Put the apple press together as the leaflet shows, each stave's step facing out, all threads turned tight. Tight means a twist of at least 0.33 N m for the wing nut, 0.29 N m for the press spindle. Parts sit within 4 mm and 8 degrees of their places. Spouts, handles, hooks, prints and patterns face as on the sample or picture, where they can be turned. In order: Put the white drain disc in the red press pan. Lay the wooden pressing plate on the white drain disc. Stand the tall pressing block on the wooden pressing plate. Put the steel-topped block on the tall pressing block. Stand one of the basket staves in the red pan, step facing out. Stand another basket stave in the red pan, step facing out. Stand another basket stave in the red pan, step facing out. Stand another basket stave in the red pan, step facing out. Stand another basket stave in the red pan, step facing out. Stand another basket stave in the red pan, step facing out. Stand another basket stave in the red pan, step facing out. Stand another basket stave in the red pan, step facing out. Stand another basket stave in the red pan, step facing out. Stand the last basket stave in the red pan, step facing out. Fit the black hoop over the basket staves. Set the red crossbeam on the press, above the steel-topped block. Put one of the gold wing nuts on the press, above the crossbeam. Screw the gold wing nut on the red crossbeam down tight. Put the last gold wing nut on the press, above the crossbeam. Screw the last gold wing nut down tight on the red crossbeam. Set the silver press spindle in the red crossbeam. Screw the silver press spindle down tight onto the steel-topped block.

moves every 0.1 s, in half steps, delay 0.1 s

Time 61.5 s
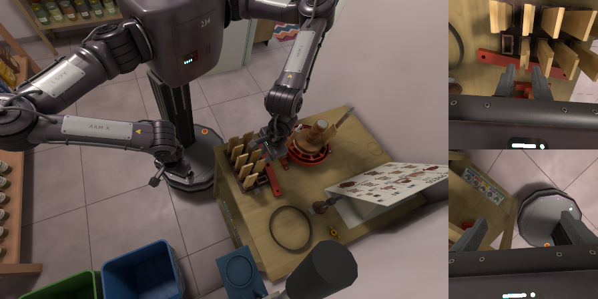C561 R466683320500600500407500537110e400584309 L549667336500600500463500593025e569572403

hold
hold
L503498505
hold
hold
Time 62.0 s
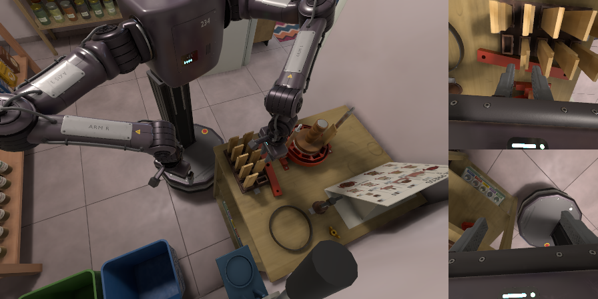C561 R466683320500600500407500537110e400584309 L549667336500600500463500593025e569572403

hold
L501522502502500499500
L501542502
L499546503
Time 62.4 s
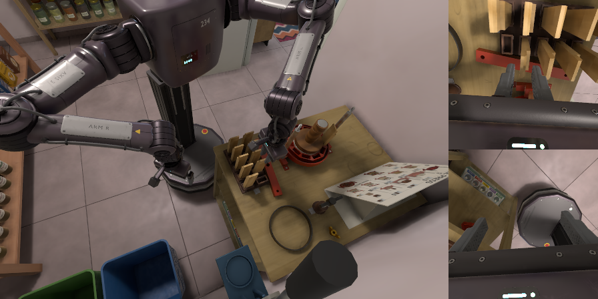C561 R466683320500600500407500537110e400584309 L549670336500600501463500593025e569573403

L502540503500498500475
L500524504
L499508503
hold
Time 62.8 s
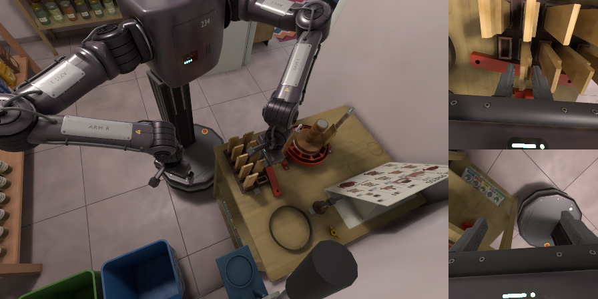C561 R466683320500600500407500537110e400584309 L549678336500600501463499593025e569578401

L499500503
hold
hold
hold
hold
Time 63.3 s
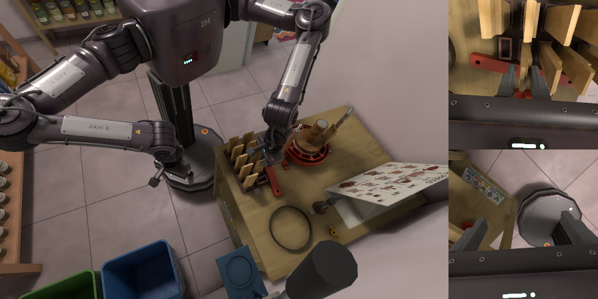C561 R466683320500600500407500537110e400584309 L549678335500600501463499593013e569578401

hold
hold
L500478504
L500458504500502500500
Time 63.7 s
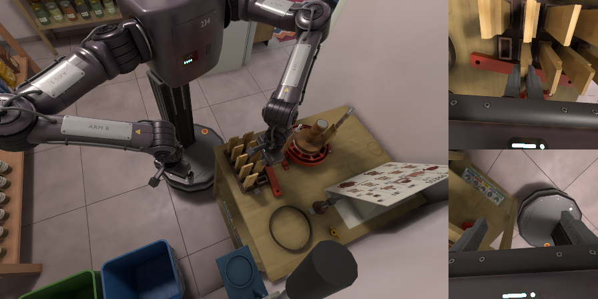C561 R466683320500600500407500537110e400584309 L549678336500600501463499593008e569578401

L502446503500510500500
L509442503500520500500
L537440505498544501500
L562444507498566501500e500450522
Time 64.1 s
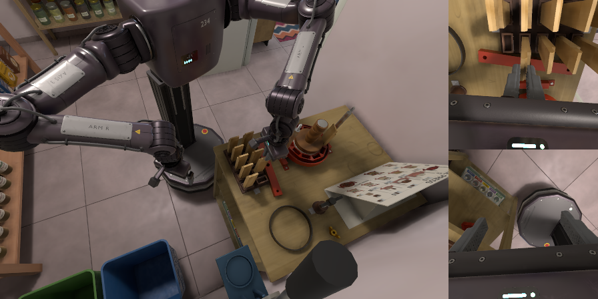C561 R466683320500600500407500537110e400584309 L551666336500600500474500597009e569572403

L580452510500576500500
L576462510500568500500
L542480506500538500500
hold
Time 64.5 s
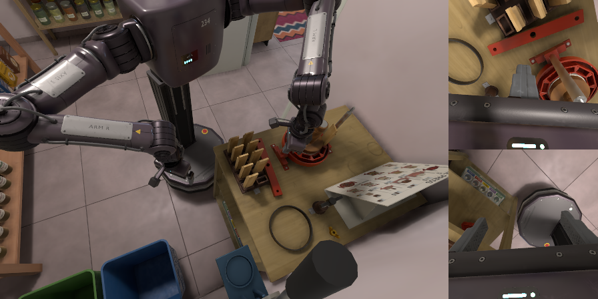C561 R466683320500600500407500537110e400584309 L567656337500600500524500597000e570563408

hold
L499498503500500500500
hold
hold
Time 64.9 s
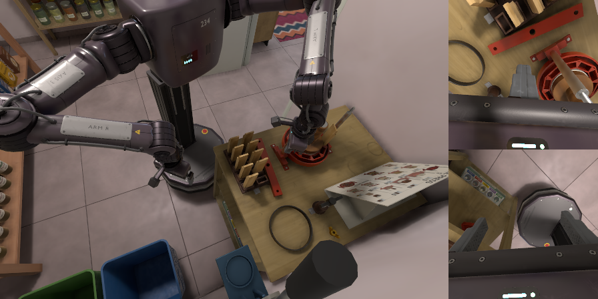C561 R466683320500600500407500537110e400584310 L567656337500600500526500597000e570562409

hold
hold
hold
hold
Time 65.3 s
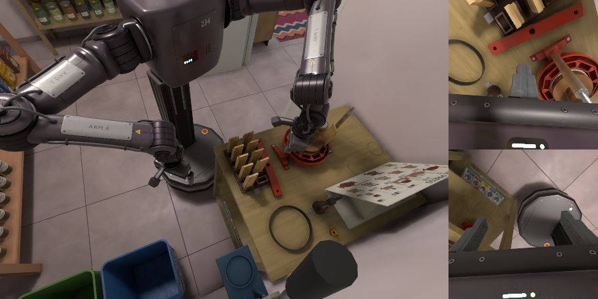C561 R466683320500600500407500537110e400584309 L567656337500600500526500597000e570562409

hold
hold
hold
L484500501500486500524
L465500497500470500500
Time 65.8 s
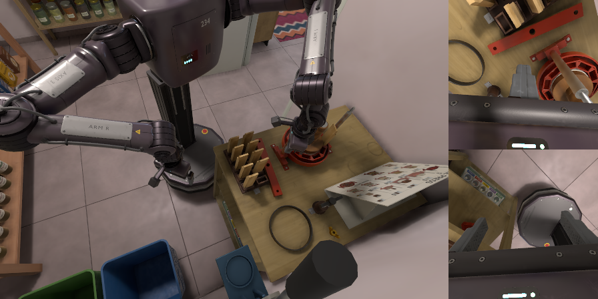C561 R466683320500600500407500537110e400584309 L567656337500600500526500597000e570562409

L446506497499454498500
L434516498499444498500
L438532500500440500500
L451544501498442501500
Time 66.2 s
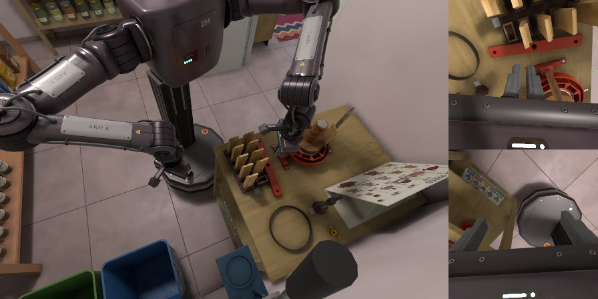C561 R466683320500600500407500537110e400584310 L556658336501600500494500600016e569565406

L472542504498460501500
L491532504500480500500
L498516504
L500504504
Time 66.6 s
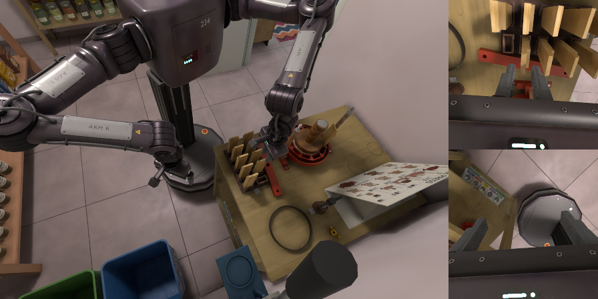C561 R466683320500600500407500537110e400584309 L549667335500600500464500593024e569573403

L500498504498500501500
hold
hold
L501520502
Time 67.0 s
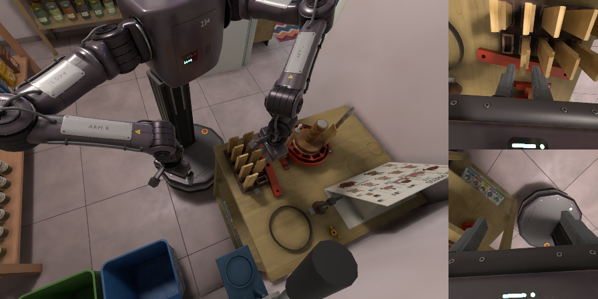C561 R466683320500600500407500537110e400584309 L549667336500600500463500593024e570573403

L501540502e493520485
L499546503e493522485
L499536503500500500476
L500524504
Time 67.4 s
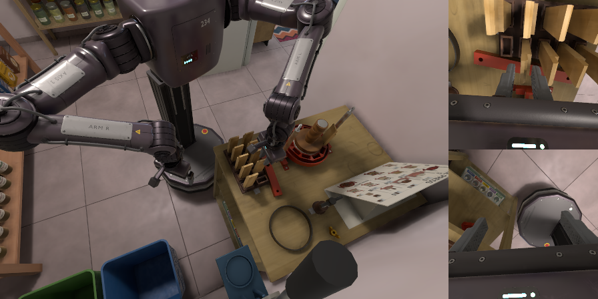C561 R466683320500600500407500537110e400584309 L549674335500600500463500593024e569576402

L500508504
hold
hold
hold
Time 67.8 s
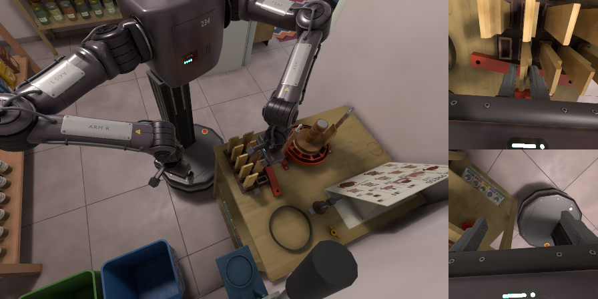C561 R466683320500600500407500537110e400584309 L549678336500600500463500593011e569578401

hold
hold
hold
L499480503
L501458502500502500500
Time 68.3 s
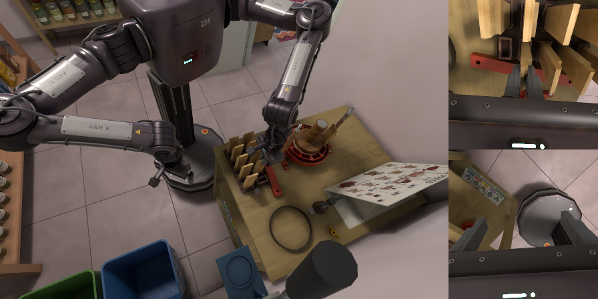C561 R466683320500600500407500537110e400584309 L549677336500600500463500593008e569578401

L504444502500510500500
L509440503500520500500
L533436507500544500500
L559438510500566500500e497448521
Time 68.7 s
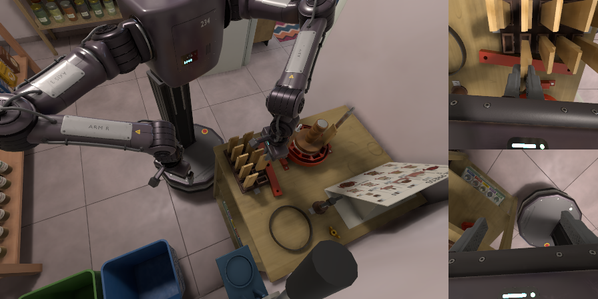C561 R466683320500600500407500537110e400584309 L551665336500600500475500597008e569572403

L577446512501576502500
L585456517500578500500
L589466519500578500500
L591474522500580500500
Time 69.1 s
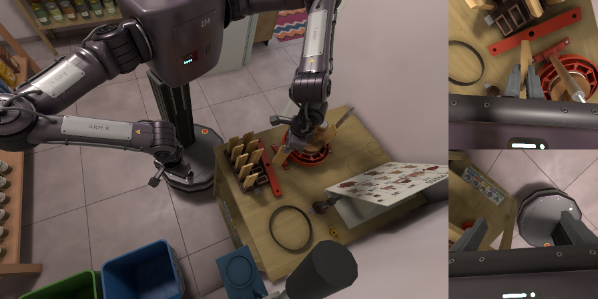C561 R466683320500600500407500537110e400584309 L568655338500600500531500595008e570562409

L593482526500580500500e508494516
L594486527499578498500e514506515
L593490530500580500500e516514514
L591490534500580500500e515518509
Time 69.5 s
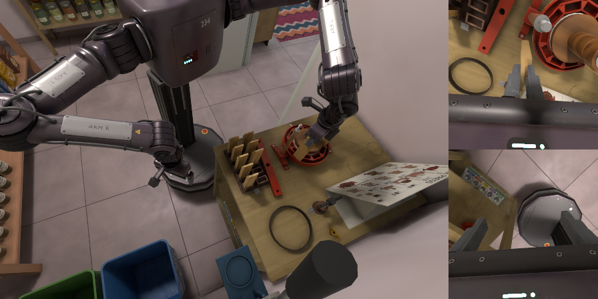C561 R466683320500600500407500537110e400584310 L589651343500600500580500560008e572559414

L589494538500580500500e513516508
L587500542500580500500e512516507
L584504545500580500500e513522506
L581512548500578500500e515528505
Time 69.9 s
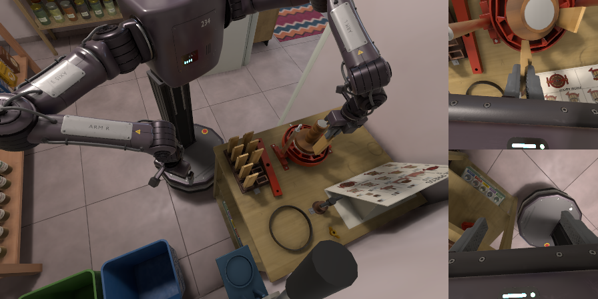C561 R466683320500600500407500537110e400584310 L609650351500600500600500504008e575562417

L569530544500576500500e517538504
L553546535500570500500e515546497
L529548522500548500500e511544491
L508538509499524498500e506532491
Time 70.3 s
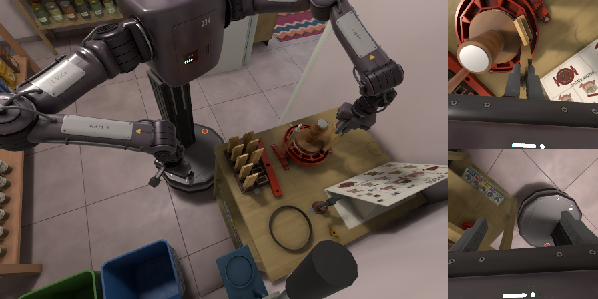C561 R466683320500600500407500537110e400584310 L623658359499600501588501453008e579569419

L498520504499510498500
hold
L497498502
hold
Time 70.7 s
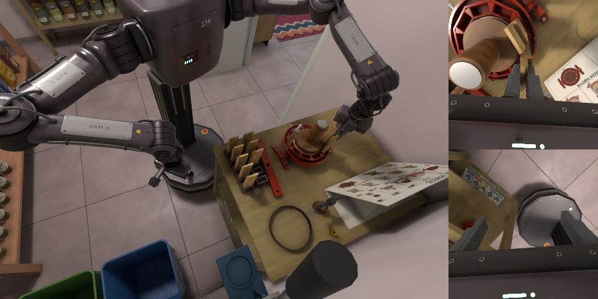C561 R466683320500600500407500537110e399584310 L623662359500600500585500447008e581572420

hold
hold
L497498502
hold
hold
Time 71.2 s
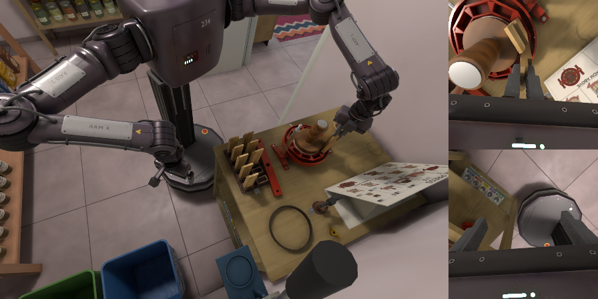C561 R466683320500600500407500537110e400584310 L623662359500600500585500447008e581573420

hold
L497500502
L497506502
L496510505
L498510504
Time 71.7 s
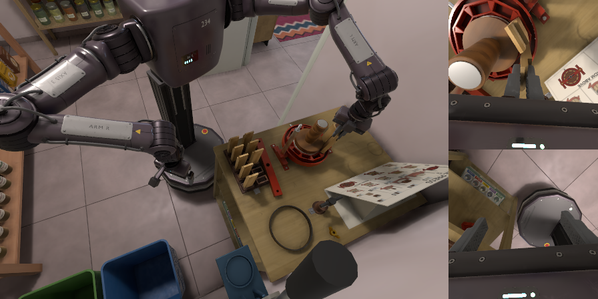C561 R466683320500600500407500537110e400584310 L623663359500600500585500447008e581573420

L498508504
L498508504
L498510504
L498510504501500502500
